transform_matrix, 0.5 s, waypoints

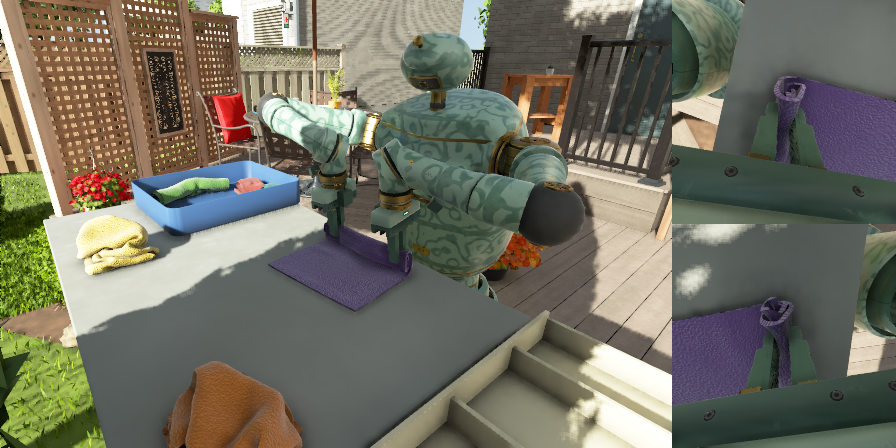R 418 -68 841, -11 -1 -99, -98 -15 11, 12. L 400 120 841, -12 2 -99, 98 14 -11, 13. Base. Camera 975 620 1232, -58 -72 -39, -78 62 1
right matrix: 0.146 -0.984 -0.107 0.418 -0.989 -0.145 -0.011 -0.068 -0.005 0.108 -0.994 0.841; gripper: 0.012
left matrix: -0.134 0.984 -0.118 0.400 0.990 0.138 0.024 0.120 0.040 -0.113 -0.993 0.841; gripper: 0.013
base: 0.000 0.000 0.000

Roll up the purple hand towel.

right matrix: 0.115 -0.917 -0.381 0.417 -0.993 -0.120 -0.010 -0.068 -0.037 0.379 -0.925 0.842; gripper: 0.007
left matrix: -0.100 0.918 -0.384 0.404 0.994 0.109 0.000 0.122 0.042 -0.382 -0.923 0.844; gripper: 0.007
